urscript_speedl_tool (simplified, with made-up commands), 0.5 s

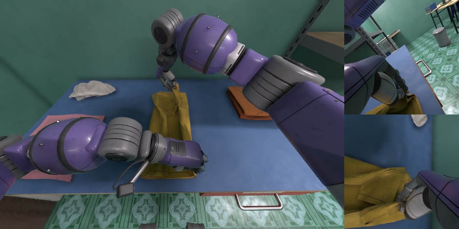R 10 294 415, 53 85 0, -72 45 53, 0, tips 14 50 120, 23 58 125, 3 57 124, -13 52 122. L 61 357 103, 30 95 0, -95 30 -4, 0, tips 12 -49 120, 22 -55 125, 3 -59 126, -13 -52 122. Base. Head 0 49. Camera 1179, 0 75 66, 100 0 0

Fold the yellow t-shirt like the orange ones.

right: speedl(in_tool([0.048, 0.078, 0.024, 0.21, -0.14, -0.01]), a=5)
right: rq_move(255)
right: set_thumb([0.000, 0.000, 0.000])
right: set_index([0.000, 0.000, 0.000])
right: set_middle([0.000, 0.000, 0.000])
right: set_ring([0.000, 0.000, 0.000])
left: speedl(in_tool([-0.001, 0.018, 0.011, 0.15, 0.01, 0.00]), a=5)
left: rq_move(255)
left: set_thumb([0.000, 0.000, 0.000])
left: set_index([0.000, 0.000, 0.000])
left: set_middle([0.000, 0.000, 0.000])
left: set_ring([0.000, 0.000, 0.000])
set_base([0.000, 0.000, 0.000])
set_head([0.00, 0.00])
